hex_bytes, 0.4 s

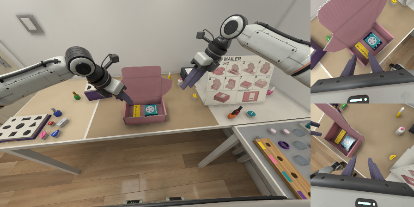R 161 317 420, -32 94 11, 81 21 55, 46. L -145 366 364, 23 91 33, 86 -3 -51, 46. Base. Head -3 47. Camera 1322, 0 73 68, 100 0 0

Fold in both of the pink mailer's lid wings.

98490F80995688F1A1A347E03CF64558E86AD8DA40800800800800800
